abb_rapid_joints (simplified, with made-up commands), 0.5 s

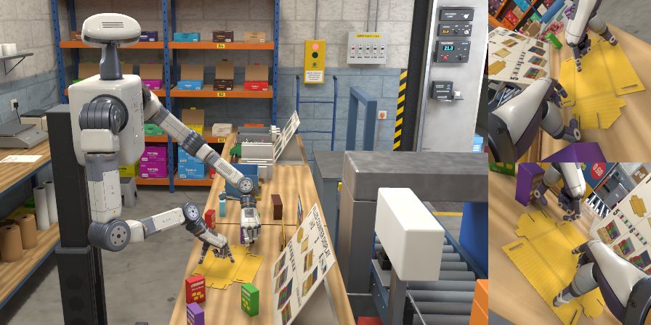R joints 1 12 -52 96 -21 -62 54, 390 -10 24, 0 0 -100, 100 10 0, 72, tips 15 -12 123, 15 106 124, 6 44 74, -10 40 66, -22 39 60. L joints 40 32 -72 69 97 -44 -73, 497 106 35, 1 -7 -100, -9 99 -7, 33, tips 15 -14 109, 15 -80 110, 6 -44 74, -10 -40 66, -22 -39 60. Torso joints 912. Base. Camera 500 -1611 890, -1 96 -29, 100 1 1
T_ROB_R: MoveAbsJ [0.9,12.3,-51.6,95.8,-20.8,-62.5,54.3], v10, fine, tool0;
T_ROB_R: g_MoveTo 71.8;
T_ROB_R: Set_thumb [14.6,-12.2,123.0];
T_ROB_R: Set_index [14.9,105.6,123.7];
T_ROB_R: Set_middle [6.0,43.6,74.1];
T_ROB_R: Set_ring [-9.8,40.2,65.9];
T_ROB_R: Set_little [-21.5,39.1,60.0];
T_ROB_L: MoveAbsJ [39.5,31.7,-71.9,68.6,96.8,-43.6,-73.2], v10, fine, tool0;
T_ROB_L: g_MoveTo 33.0;
T_ROB_L: Set_thumb [15.4,-13.7,109.1];
T_ROB_L: Set_index [15.3,-79.7,109.9];
T_ROB_L: Set_middle [6.0,-43.7,74.0];
T_ROB_L: Set_ring [-9.8,-40.3,66.1];
T_ROB_L: Set_little [-21.6,-39.2,59.7];
Set_torso [912.2];
Set_base [0.0,0.0,0.0];

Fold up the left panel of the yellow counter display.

T_ROB_R: MoveAbsJ [1.0,11.8,-51.5,93.4,-21.5,-60.6,55.0], v30, fine, tool0;
T_ROB_R: g_MoveTo 72.3;
T_ROB_R: Set_thumb [14.4,-12.7,123.1];
T_ROB_R: Set_index [14.7,105.9,123.8];
T_ROB_R: Set_middle [6.0,43.6,74.2];
T_ROB_R: Set_little [-21.3,39.2,60.1];
T_ROB_L: g_MoveTo 33.3;
T_ROB_L: Set_thumb [15.3,-13.5,109.2];
T_ROB_L: Set_index [14.9,-79.4,109.6];
T_ROB_L: Set_middle [6.0,-43.7,74.1];
T_ROB_L: Set_ring [-9.8,-40.4,66.2];
T_ROB_L: Set_little [-21.4,-39.2,59.8];
Set_base [0.0,-0.1,0.0];
